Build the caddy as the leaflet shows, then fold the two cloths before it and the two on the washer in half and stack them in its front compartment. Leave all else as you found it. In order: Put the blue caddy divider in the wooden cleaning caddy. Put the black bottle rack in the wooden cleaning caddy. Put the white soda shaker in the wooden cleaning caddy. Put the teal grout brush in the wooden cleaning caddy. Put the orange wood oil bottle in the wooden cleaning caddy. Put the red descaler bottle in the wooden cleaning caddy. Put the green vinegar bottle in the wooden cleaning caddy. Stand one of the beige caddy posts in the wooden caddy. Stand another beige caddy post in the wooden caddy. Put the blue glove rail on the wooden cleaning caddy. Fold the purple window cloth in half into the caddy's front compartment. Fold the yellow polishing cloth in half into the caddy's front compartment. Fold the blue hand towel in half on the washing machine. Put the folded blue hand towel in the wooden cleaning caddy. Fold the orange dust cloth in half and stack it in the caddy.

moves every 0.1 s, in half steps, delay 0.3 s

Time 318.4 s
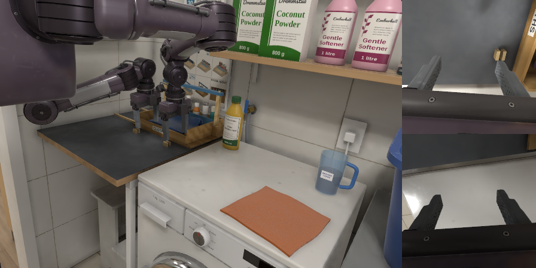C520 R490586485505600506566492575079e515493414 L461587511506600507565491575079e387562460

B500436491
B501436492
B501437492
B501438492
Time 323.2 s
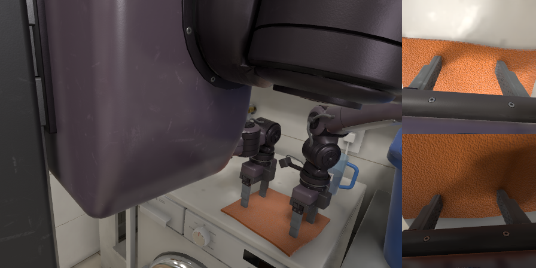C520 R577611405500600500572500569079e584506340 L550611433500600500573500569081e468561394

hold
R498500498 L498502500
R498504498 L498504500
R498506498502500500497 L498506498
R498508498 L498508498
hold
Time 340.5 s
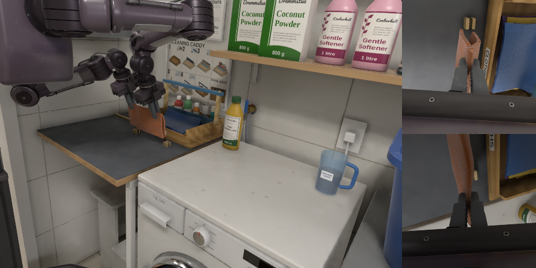C520 R464579518523594526562466570004e496489451 L435579544523594526562466571005e342563514

hold
hold
hold
hold
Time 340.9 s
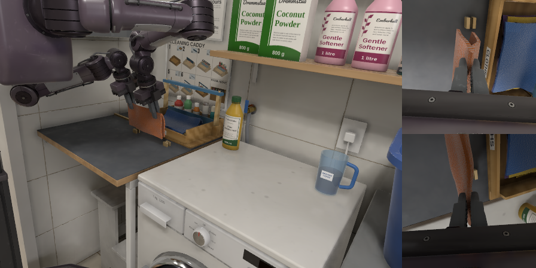C520 R464579518523594526562466570004e496489451 L435579544523594526562466570005e342563514

hold
hold
hold
hold
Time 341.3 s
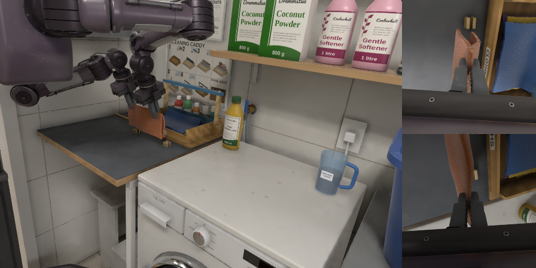C520 R464579518523594526562466570004e496489451 L435579544523594526562466570005e342563514

hold
hold
R501500504 L503500504
R506500511 L505502509
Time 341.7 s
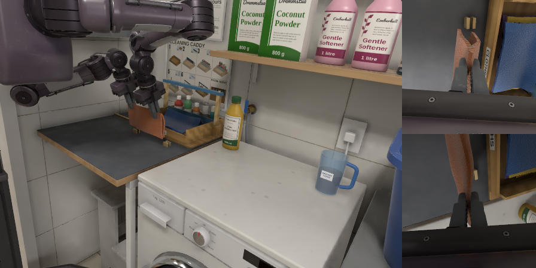C520 R464579518523594526562466570004e496489451 L435579544523594526562466570005e342563514

R510502517 L508504517
R513504522500498500500 L511504523
R518506530 L516504528500498498500
R521506534502498498500 L518506532500496500500
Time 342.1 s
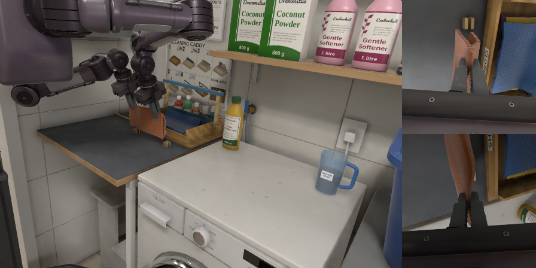C520 R465580520523594526562466570004e496489451 L436580545522594526562466571005e343563513

R519506536502496500500 L519506534
R521508536 L518506532502498498500
R521506534 L518506532502498498500
R521506534500498498500 L518506532
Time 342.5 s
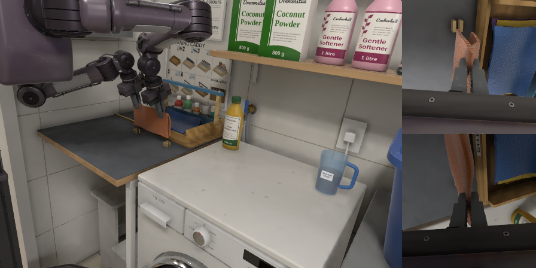C520 R470582528522594526561466571004e495491454 L441582553522594526561466572005e349563513

R521506534500496498500 L519508534500498500500
R521510534 L520510532500496500500
R522510531e488502520 L520510532
R522512531502498500500 L520510532502498498500
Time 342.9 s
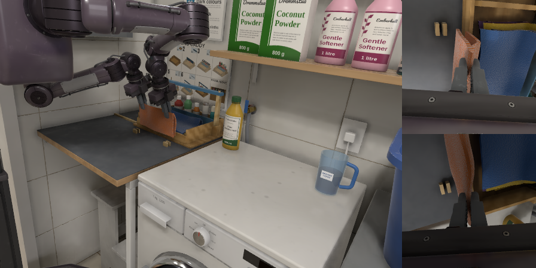C520 R475584536522594526560466572004e493492457 L445584561522594526560466572005e355563513

R522512531504498497500 L522512529
R524514527 L524514527502500498500
R524514527 L522514529
R522514529 L522514529502500498500
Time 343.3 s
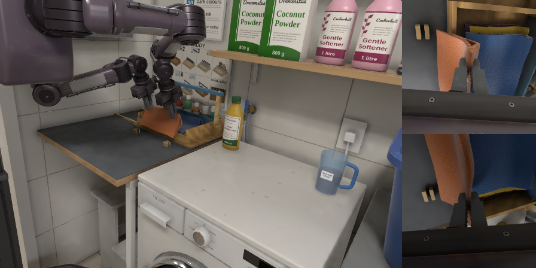C520 R480586543522594527559465573004e491493460 L450586567522594527559466573005e360562514

R522514529 L522516529
R522516527 L522516527502498498500
R522516527 L522514527
R522516527 L522514527
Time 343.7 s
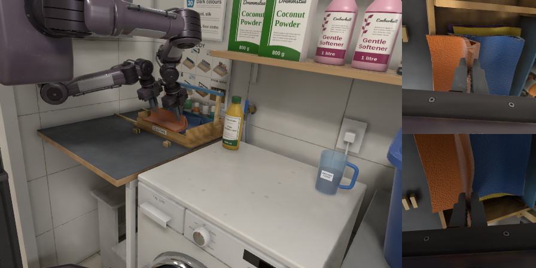C520 R486591551522594527559465573004e487496465 L456591575522594527559465572005e368559515

R521512525502500498500 L521514525502500500500
R519508524 L520510526
R517506520 L515504522
R514504516 L512504517
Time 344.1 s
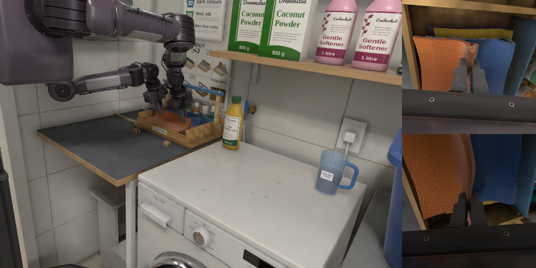C520 R491594556522594527559465573004e484499468 L461594581522593527559465573005e373557516

R509502511 L509502511
R505500505 L505500507
R502500502
hold
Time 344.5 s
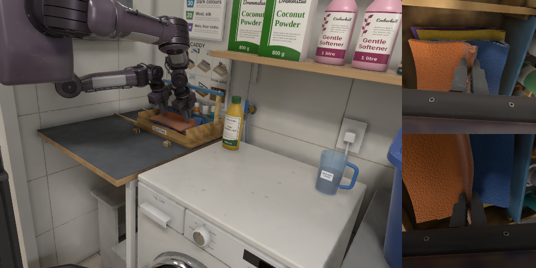C520 R495596561523593528559464572004e479501473 L465596586522593528559464572005e378553519

L500498498
hold
R500498498500500500519 L500498498500500500519
L498496500
R500496498
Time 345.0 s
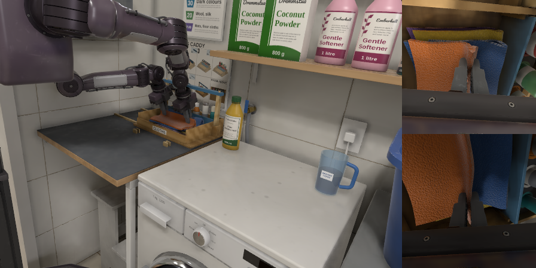C520 R495596562523593528559464572004e478502473 L465596586522593528559464572005e379553519

hold
L500496498
R500494502502500500500 L502494502502500498500
R503490506504498497500 L505490505
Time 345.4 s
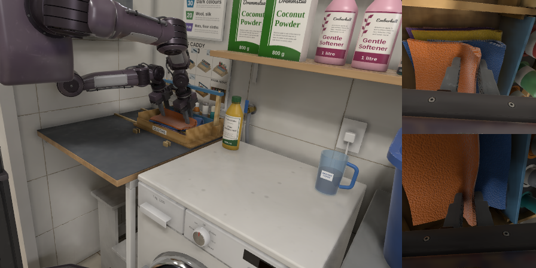C520 R495596562523594527559465572022e478502474 L465596586522593528559464572024e379552519

R505484507504498497500 L507484509504500497500
R507478507504500497500 L508476511505500495500
R504470503504502497500 L503470506
R500462498504500497500e504476501 L500464500502500498500
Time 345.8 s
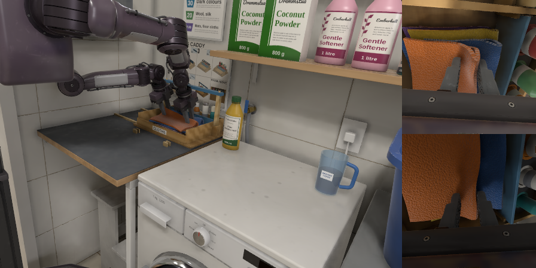C520 R496595563523593529558463572023e478501474 L466594588523593528559463572024e379552519

R495460491504500497500e510472497 L495462493
R492462487e511480492 L490464487502500500500
R489470481e513486488 L488468483
R485474480e513488488 L486472482
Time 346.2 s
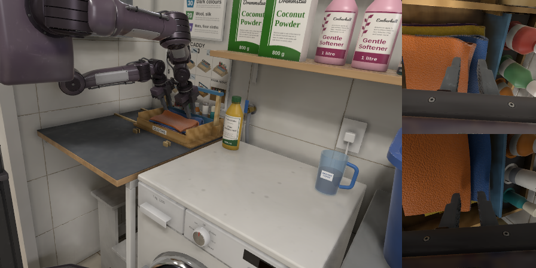C520 R497587564525591532558459571023e481496472 L467587589526592531558460571024e379551521

R488478483 L488478483
R490482485 L490484485
R492486489 L491488489
R493492491 L493492493
